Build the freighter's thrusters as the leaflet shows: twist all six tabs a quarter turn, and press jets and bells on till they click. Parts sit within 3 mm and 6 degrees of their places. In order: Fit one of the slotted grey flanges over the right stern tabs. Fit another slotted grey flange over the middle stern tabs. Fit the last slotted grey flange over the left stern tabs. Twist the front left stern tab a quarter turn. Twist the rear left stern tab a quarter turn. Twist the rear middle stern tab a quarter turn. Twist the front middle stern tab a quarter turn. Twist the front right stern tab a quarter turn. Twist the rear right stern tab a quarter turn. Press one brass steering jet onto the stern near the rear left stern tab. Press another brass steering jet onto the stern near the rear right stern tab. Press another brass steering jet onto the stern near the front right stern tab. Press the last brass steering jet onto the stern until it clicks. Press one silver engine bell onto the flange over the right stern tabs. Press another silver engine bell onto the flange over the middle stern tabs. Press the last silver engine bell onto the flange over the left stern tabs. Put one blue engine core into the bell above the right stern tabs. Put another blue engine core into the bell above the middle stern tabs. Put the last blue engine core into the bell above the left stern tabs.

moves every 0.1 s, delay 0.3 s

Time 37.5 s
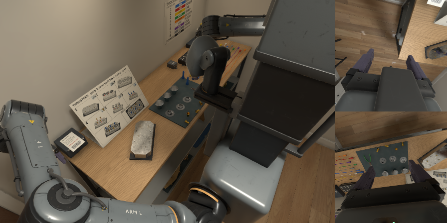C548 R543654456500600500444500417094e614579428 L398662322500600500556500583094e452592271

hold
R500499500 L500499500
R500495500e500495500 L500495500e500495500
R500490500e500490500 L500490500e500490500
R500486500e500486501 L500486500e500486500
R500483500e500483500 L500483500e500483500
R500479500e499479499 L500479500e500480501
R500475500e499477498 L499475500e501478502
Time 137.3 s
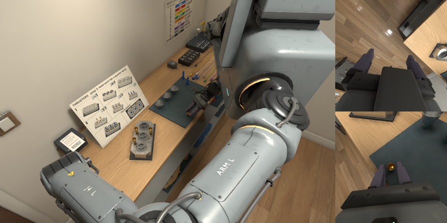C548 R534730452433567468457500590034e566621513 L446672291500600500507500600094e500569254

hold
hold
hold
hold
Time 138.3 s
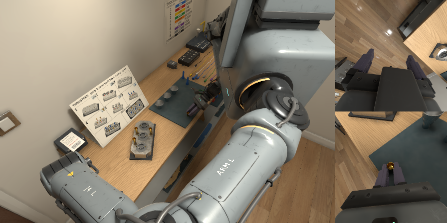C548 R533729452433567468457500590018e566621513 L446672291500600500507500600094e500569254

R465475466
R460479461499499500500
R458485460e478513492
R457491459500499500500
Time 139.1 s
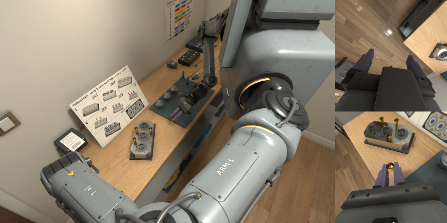C548 R504713423434567466454500589018e553624510 L446672291500600500507500600094e500569254

R457501460500499500500
R463503465
R471506473e476511477
R483508483
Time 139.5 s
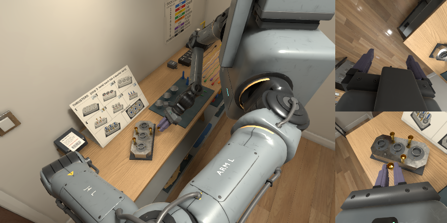C548 R484713404435567465453500588018e540634498 L446672291500600500507500600094e500569254

R492507493
R499505499
hold
hold
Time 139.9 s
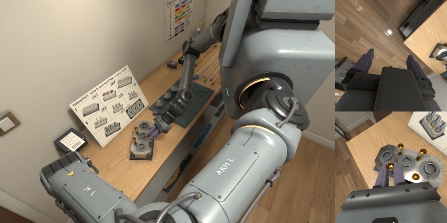C548 R476716396435567465453500588018e533638491 L446672291500600500507500600094e500569254

hold
R501503500501500500500
R501506499
R501508499501500500500
R500509500
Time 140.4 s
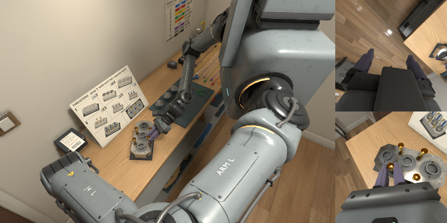C548 R476717396435567465453500588018e533638491 L446672291500600500507500600094e500569254

R500507501
R500505500
R501505500
R502505501
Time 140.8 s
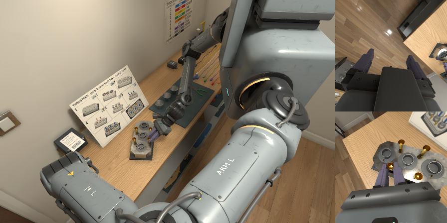C548 R476720396435568466453499588018e533639489 L446672291500600500507500600094e500569254

R503508502
R504510502
R504510502
hold
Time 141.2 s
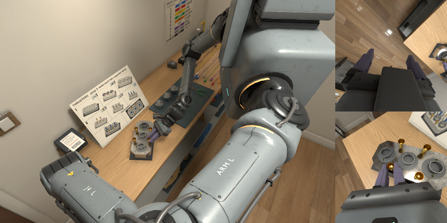C548 R476721396434566465453499588018e534640489 L446672291500600500507500600094e500569254

hold
R503505501
R501502500502499498500
R500499499
R499497498
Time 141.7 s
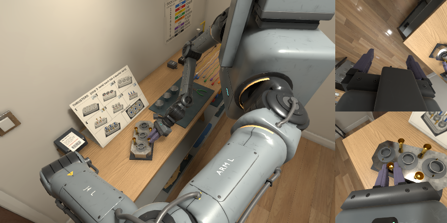C548 R476721396433566465453499588018e534640488 L446672291500600500507500600094e500569254

hold
hold
R500498499
R500500499499500501512
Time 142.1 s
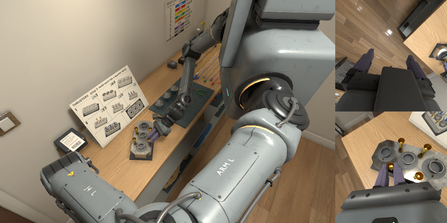C548 R476721396435568466453499588018e533640489 L446673291500600500507500600094e500569254

hold
hold
hold
hold
hold
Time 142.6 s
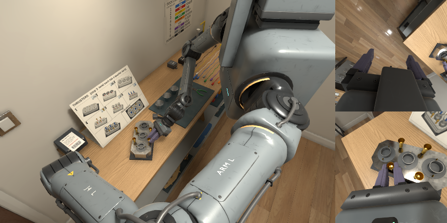C548 R476721396435568466453499588019e533640489 L446672291500600500507500600094e500569254

hold
hold
R500495501501500500540
R501488503501500500540
R501480511504497498540
